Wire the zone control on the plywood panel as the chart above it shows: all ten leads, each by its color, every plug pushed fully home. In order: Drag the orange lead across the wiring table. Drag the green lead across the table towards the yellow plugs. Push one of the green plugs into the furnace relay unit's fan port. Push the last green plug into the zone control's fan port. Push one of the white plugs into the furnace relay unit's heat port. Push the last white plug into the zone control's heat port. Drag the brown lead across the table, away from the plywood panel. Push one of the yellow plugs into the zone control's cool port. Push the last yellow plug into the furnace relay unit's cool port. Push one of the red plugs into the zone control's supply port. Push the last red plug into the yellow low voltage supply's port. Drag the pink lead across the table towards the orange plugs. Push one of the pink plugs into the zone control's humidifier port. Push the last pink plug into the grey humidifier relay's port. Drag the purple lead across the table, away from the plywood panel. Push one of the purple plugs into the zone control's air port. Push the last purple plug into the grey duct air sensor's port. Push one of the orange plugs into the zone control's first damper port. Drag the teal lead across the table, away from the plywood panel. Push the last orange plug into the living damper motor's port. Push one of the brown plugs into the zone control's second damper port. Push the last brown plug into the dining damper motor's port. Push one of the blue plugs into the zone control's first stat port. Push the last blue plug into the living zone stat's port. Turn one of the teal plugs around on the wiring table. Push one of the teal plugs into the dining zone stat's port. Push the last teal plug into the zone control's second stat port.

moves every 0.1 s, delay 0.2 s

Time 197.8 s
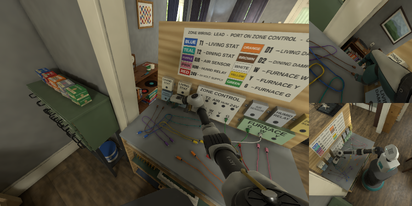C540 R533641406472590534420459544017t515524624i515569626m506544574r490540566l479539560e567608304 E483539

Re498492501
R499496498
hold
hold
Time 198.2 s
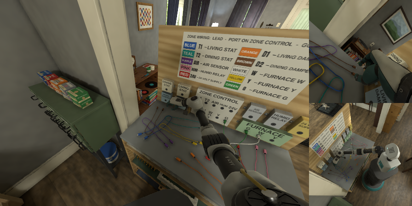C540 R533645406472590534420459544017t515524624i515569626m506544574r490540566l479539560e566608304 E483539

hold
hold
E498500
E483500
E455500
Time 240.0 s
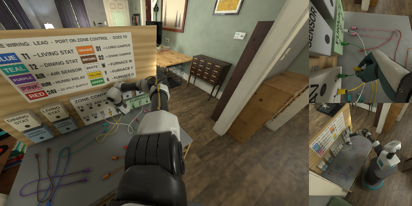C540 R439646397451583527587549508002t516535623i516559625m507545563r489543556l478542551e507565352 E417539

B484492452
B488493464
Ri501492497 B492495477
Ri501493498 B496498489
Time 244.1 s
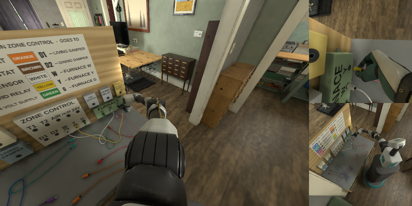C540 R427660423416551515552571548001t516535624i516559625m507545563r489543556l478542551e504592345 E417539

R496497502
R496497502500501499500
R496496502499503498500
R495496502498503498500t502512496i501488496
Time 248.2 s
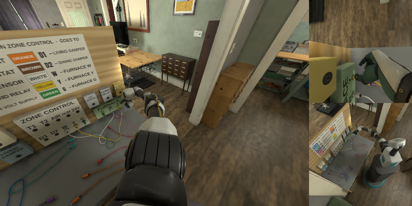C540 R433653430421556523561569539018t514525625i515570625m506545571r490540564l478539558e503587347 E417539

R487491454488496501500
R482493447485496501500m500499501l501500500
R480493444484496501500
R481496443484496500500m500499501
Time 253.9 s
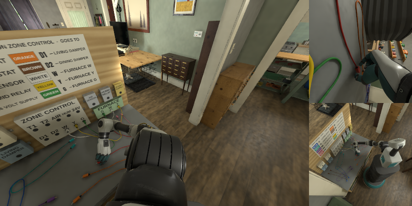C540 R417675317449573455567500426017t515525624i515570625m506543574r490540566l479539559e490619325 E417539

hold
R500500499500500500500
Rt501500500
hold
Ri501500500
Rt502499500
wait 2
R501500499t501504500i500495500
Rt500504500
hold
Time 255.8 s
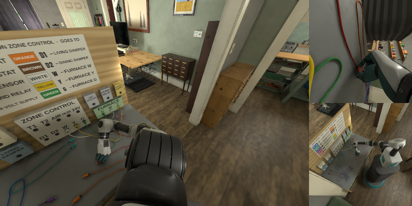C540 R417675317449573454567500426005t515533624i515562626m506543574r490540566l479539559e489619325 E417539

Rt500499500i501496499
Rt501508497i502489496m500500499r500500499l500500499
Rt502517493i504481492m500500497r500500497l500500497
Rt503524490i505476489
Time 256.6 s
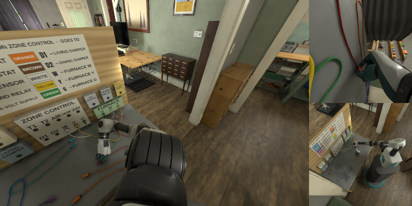C540 R417675318449573454567500426000t515537623i516558625m506543571r490540562l479539556e489619325 E417539

R502467505497501503500t502511496i503486495m500500497l500500498
R502457507494501506500t501508497i501489496m500500497r500501497l500500498
R502449508491501508500m500500497l500501498
R501443508489501510500t502512496i501487495m500500497r500501498
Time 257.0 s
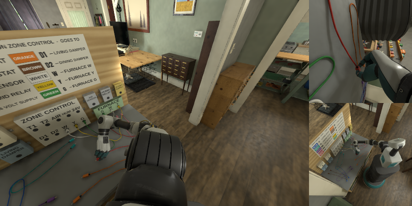C540 R418666319447571453566500425000t515536624i518558625m506544567r490540559l479540553e492617327 E417539

R502441507487501511500t502515495i502485495m500501498r500501499l500501499
R501441506487500511500t503517494i503483494r500501499l500501499
R502441506486500511500t503520493i504481492m500501499
R502440505486499511500t503522492i504478491r499501499
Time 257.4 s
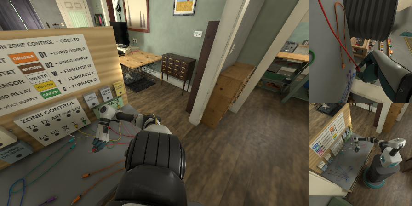C540 R418645322438556445565497424001t515535624i516558625m506544563r490541557l478541551e498610334 E417539

R502441505486500511500t503522491i503477489
R501440504486499511500r500502499
R501440504486499510500
R501440504486499510500
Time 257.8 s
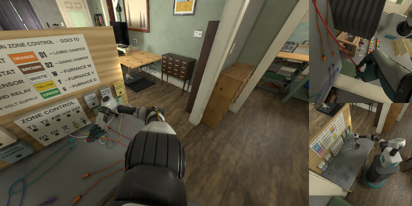C540 R418622324432537437566493425000t515536624i516558625m506545563r490542556l478542551e502602340 E417539

R501441504486499510500
R501440504486499510500
R501440503487498509500
R501440503488498508500
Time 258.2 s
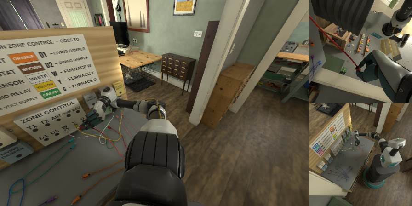C540 R419599326430517431569489428000t515536624i516558625m507545563r490543556l478542551e504594344 E417539

R501439503489497507500
R501439503490497506500
R502440502492497505500
R503439502494497504500
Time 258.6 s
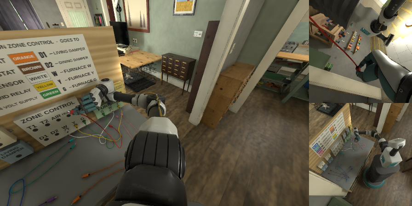C540 R419576327431499427572485432000t515536624i516558625m507545563r490543556l478542551e503587347 E417539

R505439503495498503500
R506439503495498503500
R506439502496499502500
R504439501496501502500
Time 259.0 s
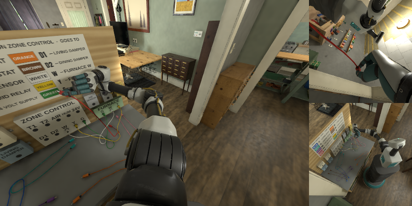C540 R420554329434491425575483436000t515536624i516558625m507545563r490543556l478542551e499582349 E417539

R503439501497503501500
R502439500497504500500
R502439500496506500500
R501438500495507500500
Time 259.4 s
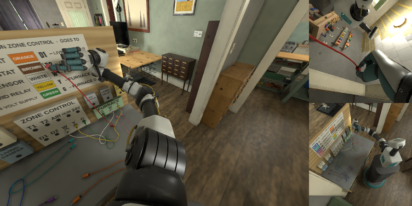C540 R422531330433487427574482436000t515536624i516558625m507545563r490543556l478542551e493579349 E417539

R501440500495508500500
R501441499494509500500
R501442498494509499500
R501446498493509499500
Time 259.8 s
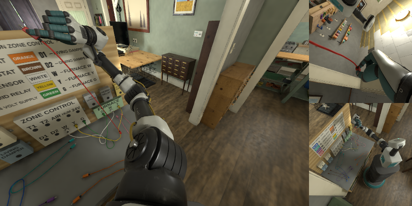C540 R422508331427483434568478430000t515536624i516558625m507545563r490543556l478542551e482575348 E417539

R502453498494507500500
R502467498495506500500
R501482498
Rt504516494i503485494
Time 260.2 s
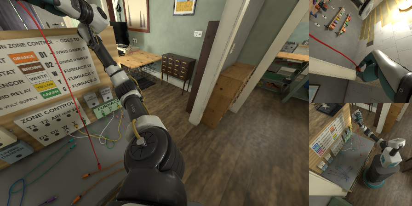C540 R423489331421480443561472426000t515536624i516558625m507545563r490543556l478542551e472568346 E417539

Rt503510497i501491497
hold
hold
Rt501510497
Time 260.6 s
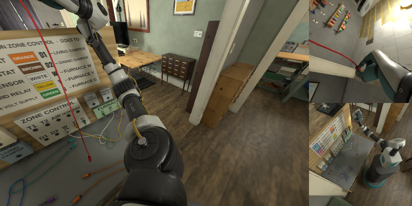C540 R422486331419479445559470425001t516536624i516558625m507545563r490543556l478542551e470566346 E417539

R501498497
R502498497
hold
hold
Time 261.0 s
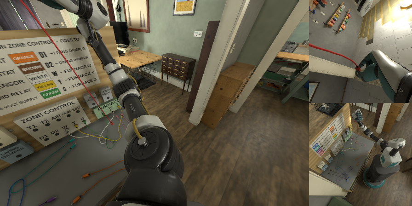C540 R423486331419479445559471425001t516535624i516558625m507545563r490543556l478542551e470566346 E417539

hold
hold
hold
hold
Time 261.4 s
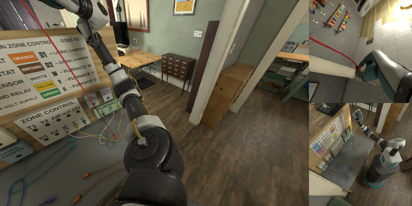C540 R423486331419479445559471425001t516535624i516558625m507545563r490543556l478542551e471566346 E417539

hold
hold
R485501488500501497500
R469505478501503495500
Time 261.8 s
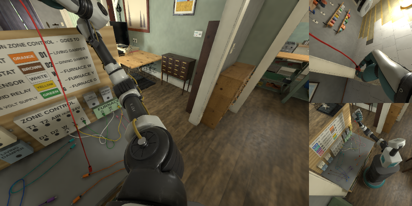C540 R423486331419479445559471425001t516535624i516558625m507545563r490543556l478542551e471566346 E417539

R455508468501505493500
R452508465501506492500
R451509463500506492500t500512496i502487496
R452510463500506492500t501515495i503485494
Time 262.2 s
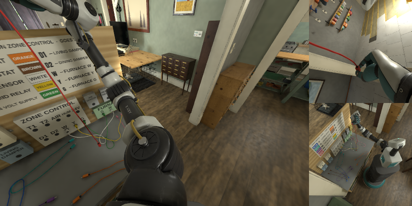C540 R411489323416484448554467422001t516535624i516558625m507545563r490543556l478542551e464568343 E417539

R453512463500506492500t501517494i503482493
R455512464500506492500t501519493i503480492
R455512463500507492500t502522491i504479491
R456515463501507492500t502523491i504478490
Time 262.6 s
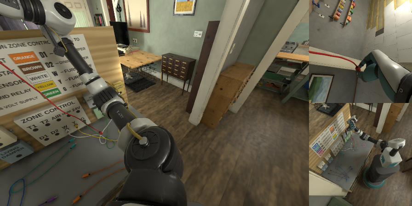C540 R392494310411494455544462419001t516535624i516558625m507545563r490543556l478542551e453571335 E417539

R462525468502508490500
R473537475503508487500
R494545484505506485500
R513549491507504483500
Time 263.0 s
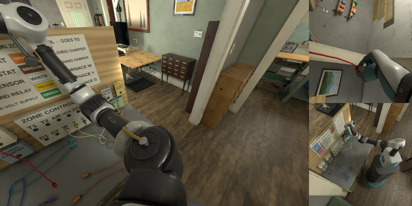C540 R376502298407505463531459415000t514536624i519558625m506545563r490543556l478542551e443574326 E417539

R527548497508503483500t507522491i501477490
R533547500508502483500
R534546503508502483500
R532546506509502482500
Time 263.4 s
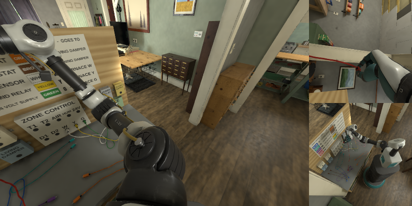C540 R380522296409528471517461410000t513536624i516558625m506545563r490543556l478542551e450583330 E417539

R530546512509502481500
R527545517510502481500
R524544523510503482500
R521544527510503482500
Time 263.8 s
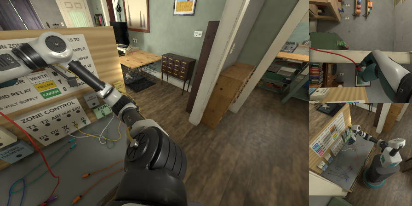C540 R392541300417551478506468405000t517536624i516558626m507545563r490543556l478542551e467585340 E417539

R517544530509504482500
R514544533509504483500
R509542535508505485500
R505541538508506486500t501522491i504477490
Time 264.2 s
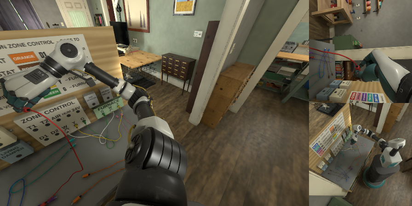C540 R400559311431571489495480402000t517536624i516558626m507545563r490543556l478542551e485581348 E417539

R501541540508507488500
R499540541507508491500t501520492i503479491
R496539541507509493500t503522491i502477489
R493538543506510495500t504518493i496480491
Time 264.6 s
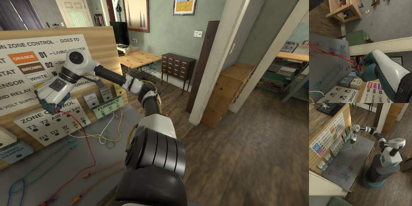C540 R403576326443582501485491401000t516536624i520558626m506545563r490543556l478542551e496574351 E417539

R489537541505510497500t509514495i494483492
R486538542505512499500t511518493
R484538540505514501500t508522491i502479490
R482539540505515503500t506523491i500477489
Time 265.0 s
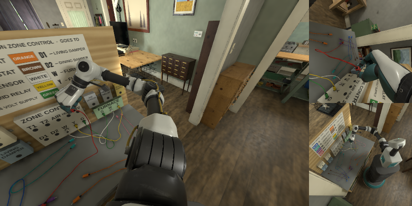C540 R400592343449585514473499404000t515536624i519557626m506545563r490543556l478542551e500573351 E417539

R479539537505516504500
R475540534505517505500
R471540529504518506500i504479491
R468541524504519508500
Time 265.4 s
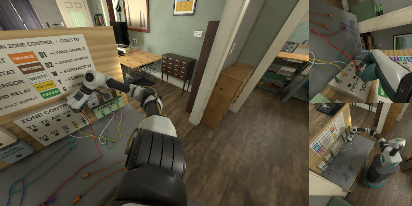C540 R393607359451582529454503411001t518536624i516557625m507545563r490543556l478542551e498581349 E417539

R469537517503517508500
R472533511503515507500t500522490i503478490
R478525506502512506500
R483518502502509505500
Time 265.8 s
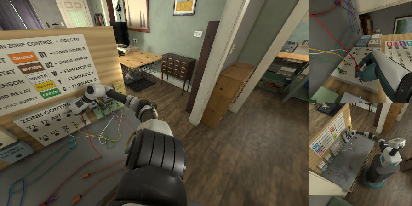C540 R382623369452577543435502424000t520536624i517558626m506545563r490543556l478542551e492593344 E417539

R490509500502505503500
R496502498501502501500t501519493i501480491
Rt500512496i499487495
Rt500509497i499490496
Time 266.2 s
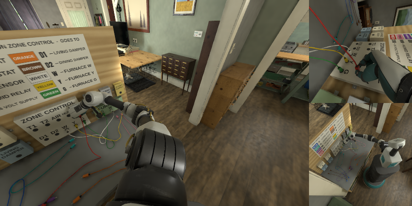C540 R376630371453573550427500431000t518536623i519558626m506545563r490543556l478542551e487600339 E417539

hold
hold
Ri501490497
hold
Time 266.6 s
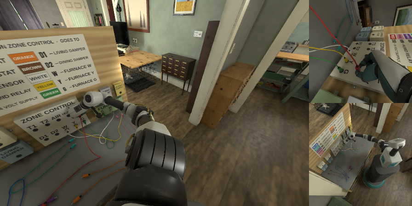C540 R376629371453573550427500431001t518535624i516558625m507545563r490543556l478542551e487600339 E417539

hold
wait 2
R500498500
Rt499509497i502489496
hold
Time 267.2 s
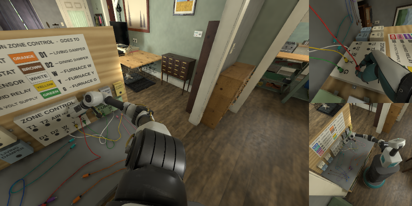C540 R376629371453573550427500431001t518536624i516559626m507545563r490543556l478542551e487600339 E417539

hold
hold
hold
hold
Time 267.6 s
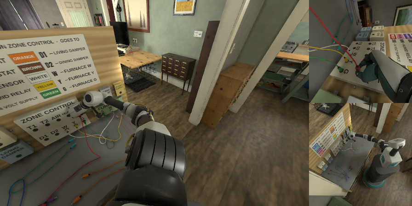C540 R376629372453573550427500431001t517535624i516558625m507545563r490543556l478542551e486600339 E417539

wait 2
R500498502500497499500
R498497505499493499500
R497496508498491498500
R496497507498491498500
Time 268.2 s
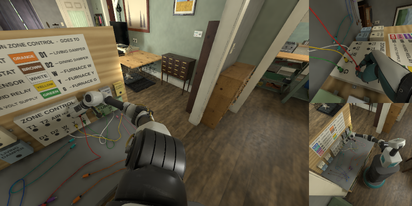C540 R376629372453573549428500431001t517535624i516558625m507545563r490543556l478542551e486600339 E417539

R496497505499494499500
R496498503
R496497503
R496497505500500500500
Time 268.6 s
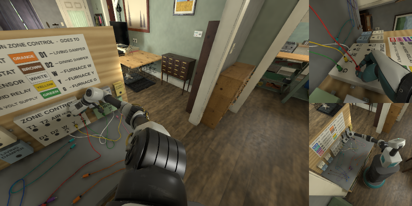C540 R374629375450576542436500423001t517535624i516558625m507545563r490543556l478542551e479599338 E417539

R496497505500499500500
R497498504500498500500
R497498504501497500500
R497498504t499512497i502487496
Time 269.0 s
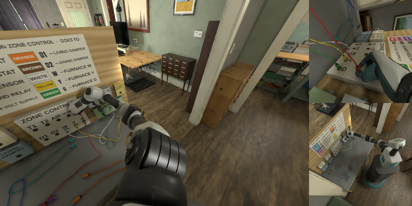C540 R372629377449576541437500422001t517535624i516558625m507545563r490543556l478542551e476598337 E417539

R497498504500498500500t499515495i502485494
R496498504500498500500t499517494i503482493
Rt499519493i503480492
Rt499521492i504478491
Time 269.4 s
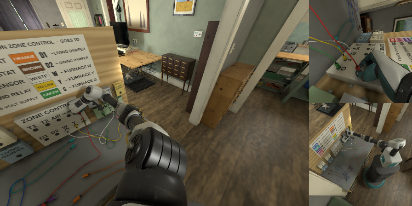C540 R371629378448576539440500420001t517536624i516558625m507545563r490543556l478542551e472597337 E417539

Rt499522491i505477490
hold
hold
R498500501502502502500
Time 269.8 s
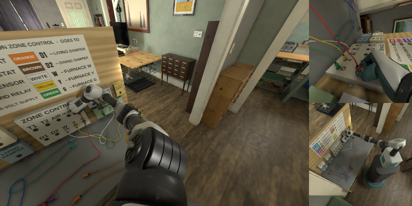C540 R371629378447576538441500419000t518536624i516558625m507545563r490543556l478542551e470596337 E417539

R499501499504503503500t498521492
R499501499504503503500
R498500501503502502500
R497499502
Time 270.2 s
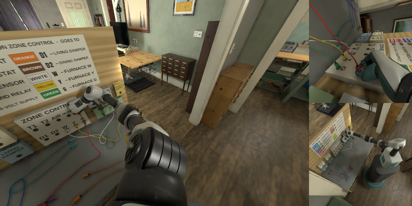C540 R371629378447574540440500420000t517537624i516558625m507545563r490543556l478542551e473597337 E417539

R496499503501501501500
R495499504
R494499505
hold
